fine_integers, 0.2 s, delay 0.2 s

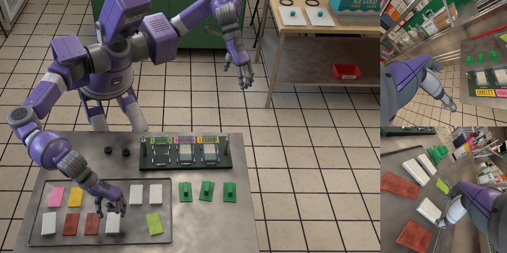R 667 -278 884, 33 -17 -93, 45 89 0, 35, tips 14 13 125, 15 81 125, 6 43 74, -10 40 67. L 500 294 1132, 0 0 -100, -100 0 0, 96, tips 15 12 123, 21 -106 124, 4 -106 125, -13 -107 122. Base. Camera 1419 -445 2019, -61 37 -70, 50 87 3
66719,-27814,88443,6473,26953,-1265,3467,1438,1252,12477,1500,8098,12540,616,4340,7410,-1047,4045,6665,50038,29432,113222,-22224,22204,0,9600,1502,1198,12309,2111,-10565,12424,397,-10619,12530,-1256,-10691,12154,0,0,0

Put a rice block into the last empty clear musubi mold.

66719,-27818,88043,6487,26940,-1303,3485,1450,1260,12479,1511,8014,12545,618,4345,7363,-1049,4045,6656,50032,29456,113253,-22219,22199,0,9600,1502,1198,12309,2112,-10565,12424,397,-10619,12530,-1256,-10691,12154,4,10,0
